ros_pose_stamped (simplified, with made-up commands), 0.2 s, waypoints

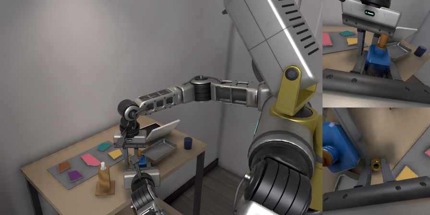R 522 -54 15, 0 0 -100, 91 42 0, 23. L 470 -26 42, 54 -83 -17, -84 -54 0, 40. Base. Camera 76 648 627, 38 -82 -43, -91 -42 0
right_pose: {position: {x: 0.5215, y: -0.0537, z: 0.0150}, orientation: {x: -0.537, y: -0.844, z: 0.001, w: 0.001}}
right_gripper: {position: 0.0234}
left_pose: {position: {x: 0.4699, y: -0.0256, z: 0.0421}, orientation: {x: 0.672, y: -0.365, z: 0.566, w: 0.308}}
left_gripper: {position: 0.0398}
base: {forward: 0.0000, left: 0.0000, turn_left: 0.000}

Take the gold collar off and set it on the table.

right_pose: {position: {x: 0.5214, y: -0.0536, z: 0.0157}, orientation: {x: -0.536, y: -0.844, z: 0.001, w: 0.001}}
right_gripper: {position: 0.0384}
left_pose: {position: {x: 0.4705, y: -0.0262, z: 0.0421}, orientation: {x: 0.673, y: -0.365, z: 0.565, w: 0.308}}
left_gripper: {position: 0.0300}
base: {forward: 0.0004, left: 0.0000, turn_left: 0.000}
